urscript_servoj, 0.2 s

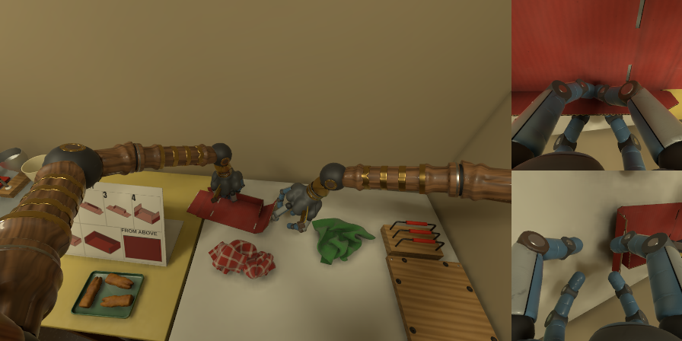R joints 44 83 -117 107 79 -41 34, 633 -69 93, 10 42 -90, 84 45 30, 62, tips 0 -41 179, 40 0 179, 0 40 179, -41 0 179. L joints 33 77 -113 81 75 -60 -6, 762 166 19, 12 -3 -99, -49 86 -9, 0, tips 0 4 175, 9 -4 176, -5 -15 172, -15 -4 172. Torso joints 477. Base. Camera 117 5 863, 69 5 -72, 8 -100 0
servoj([0.7627, 1.4542, -2.0429, 1.8720, 1.3864, -0.7240, 0.5989]) # right
rq_move(175) # right
set_thumb([0.000, -0.041, 0.179]) # right
set_index([0.040, 0.000, 0.179]) # right
set_middle([0.000, 0.040, 0.179]) # right
set_ring([-0.041, 0.000, 0.179]) # right
servoj([0.5813, 1.3418, -1.9699, 1.4058, 1.3013, -1.0441, -0.0966]) # left
rq_move(255) # left
set_thumb([0.000, 0.004, 0.175]) # left
set_index([0.009, -0.004, 0.176]) # left
set_middle([-0.005, -0.015, 0.172]) # left
set_ring([-0.015, -0.004, 0.172]) # left
set_torso([0.477])
set_base([0.000, 0.000, 0.0000])

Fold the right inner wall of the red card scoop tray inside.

servoj([0.7537, 1.4153, -2.0635, 1.8360, 1.3547, -0.7163, 0.5906]) # right
rq_move(174) # right
set_middle([0.000, 0.041, 0.179]) # right
servoj([0.5749, 1.3336, -1.9727, 1.3889, 1.3024, -1.0388, -0.1047]) # left
set_thumb([0.000, -0.020, 0.156]) # left
set_index([-0.030, 0.000, 0.143]) # left
set_middle([-0.001, 0.013, 0.151]) # left
set_ring([0.010, 0.001, 0.153]) # left
set_base([0.000, 0.000, 0.0003])
